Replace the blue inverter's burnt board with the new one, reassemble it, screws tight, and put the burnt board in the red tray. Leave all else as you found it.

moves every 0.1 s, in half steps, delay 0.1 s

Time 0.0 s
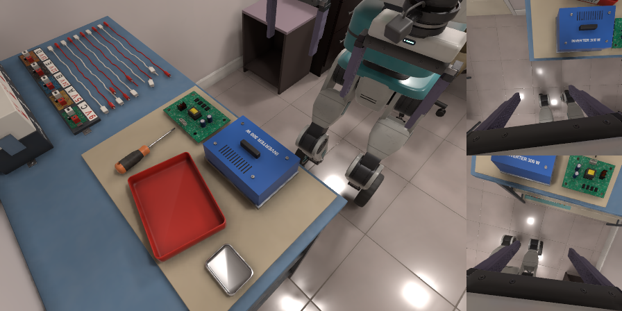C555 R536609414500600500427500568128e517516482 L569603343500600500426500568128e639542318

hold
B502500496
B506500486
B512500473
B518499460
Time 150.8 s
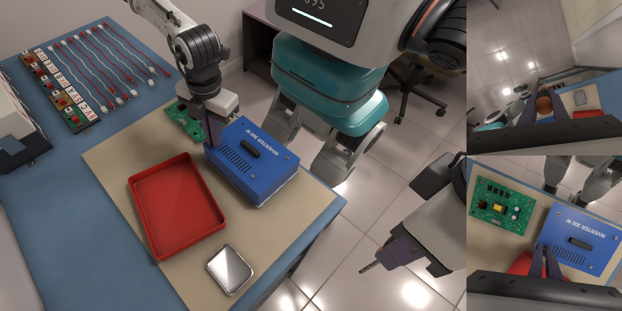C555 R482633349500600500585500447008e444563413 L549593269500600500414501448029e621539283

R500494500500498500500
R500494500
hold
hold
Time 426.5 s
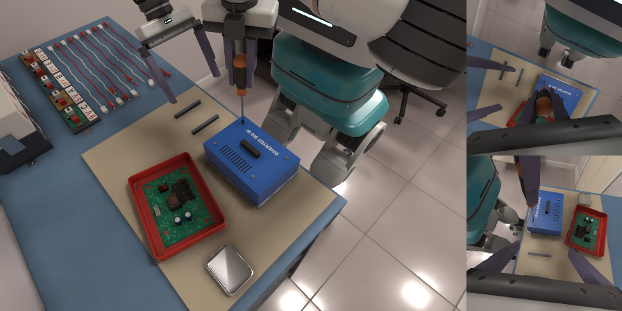C555 R472613377533587462425500434127e446573475 L501600365500600500592500460029e543536303

L499508498500610500500e489532494
L499508498500610500500e489534494
L499508498500610500500e488532497
L499506498500602500500e490526498
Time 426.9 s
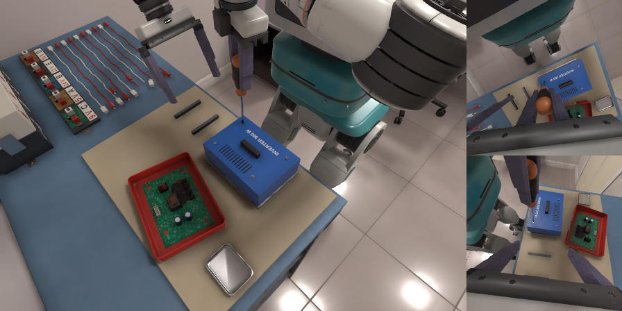C555 R472613377533587462425500434127e446573475 L501600365501600500532500405029e541542302

L499494498500560500500
L500482500500506500500
L500482500500450500500
L500494500500410500500
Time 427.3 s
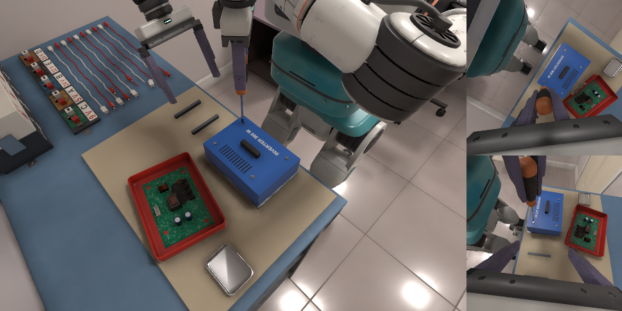C555 R472613377533587462425500434127e446573475 L501599364501600500490500401029e540544302

L499500498500396500500e513470501
L500500500500392500500
L500500500500392500500
L500500500500392500500e515468504
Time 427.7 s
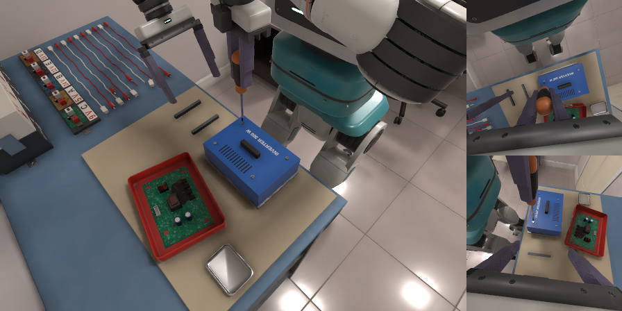C555 R472613377533587462425500434127e446573475 L501598364501600500552500414029e542538302

L500500500500392500500
L500500500500392500500
L500500500500390500500
L500500500500390500500
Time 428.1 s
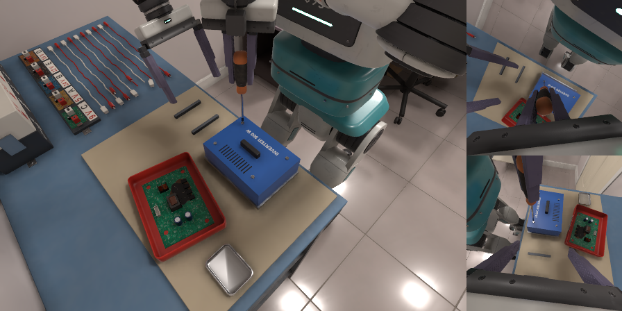C555 R472613377533587462425500434127e446573475 L501598364500600501600500491029e545532303

L500500500500392500500
L500500500500392500500e515466515
L500500500500392500500
L500500500500392500500e516462521
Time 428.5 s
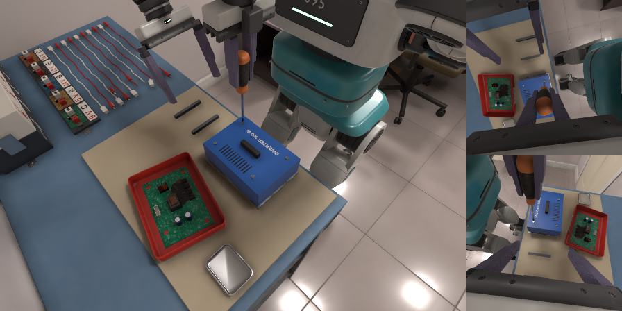C555 R472613377533587462425500434127e446573475 L501598364499600500573500568029e548525306

L500502500500392500500
L500500500500392500500e517462525
L500500500500392500500
L500500500501390502500e518464531
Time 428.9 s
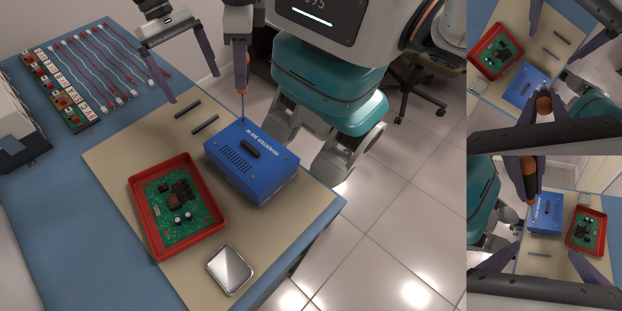C555 R472613377533587462425500434127e446573475 L501599364500600500509501600029e552517311

L500500500501392502500
L500500500500392500500e519464538
L500500500500392500500
L500500500500400500500e510484522
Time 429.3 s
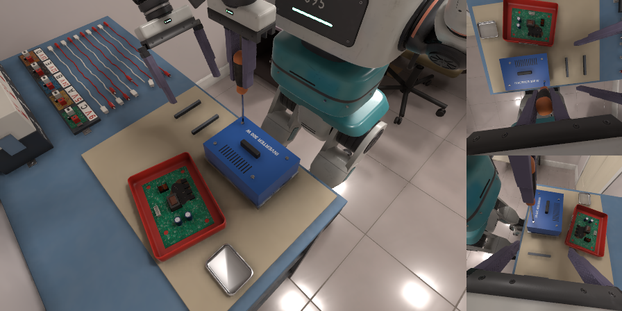C555 R472613377533587462425500434127e446573475 L501599364500600499425500566029e556509318

L500500500500438500500
L500500500500478500500
hold
hold
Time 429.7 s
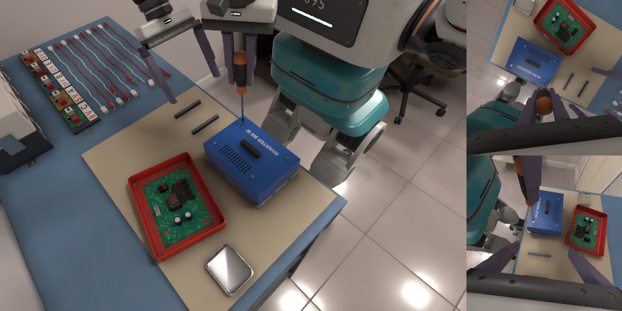C555 R472613377533587462425500434127e446573475 L501599364500600499403501522029e557507322

L500510500500492500500
L500518500500490500500
L500512500500534500500
L500508500500584500500
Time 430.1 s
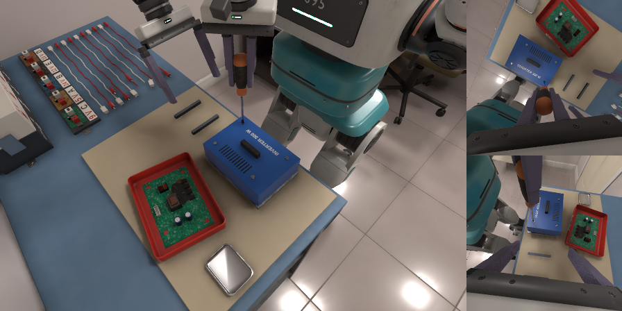C555 R472613377533587462425500434127e446573475 L501600364500600499402500518029e557507322

L499508498502606499500e482536458
L499508498502610499500
L500508500500610500500
L500508500500610500500e481540467
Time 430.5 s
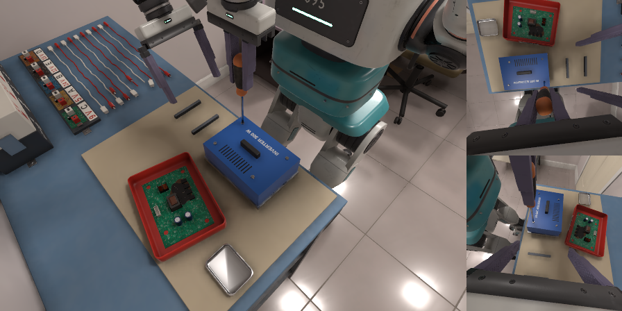C555 R472613377533587462425500434127e446573475 L501600365499600499438500578029e553513314

L499508498500610500500e485538470
L499508498500610500500e484540472
L499508498500612500500e483542475
L499508498500612500500e483542477
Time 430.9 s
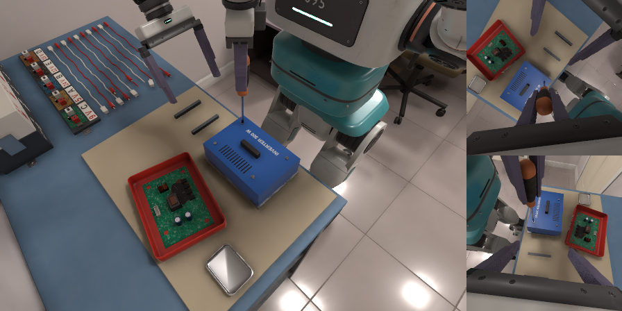C555 R472613377533587462425500434127e446573475 L501600365499600500516501599029e549522308

L499508498500610500500e485540480
L499508498500610500500e484540483
L499508498500610500500e485540485
L499508498500610500500e485538487
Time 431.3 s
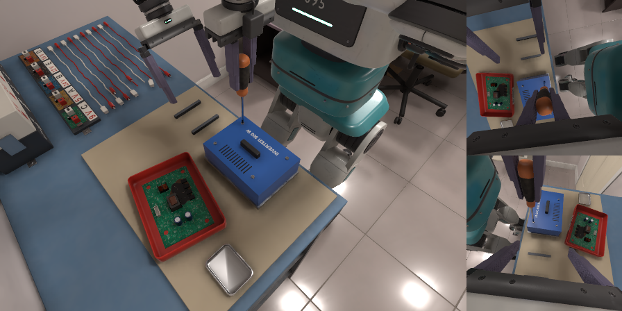C555 R472613377533587462425500434127e446573475 L501600365499600500584500554029e546530304

L499508498500610500500e486536489
L500508500500612500500e485536491
L500508500500612500500e486536493
L499508498500610500500e487534495
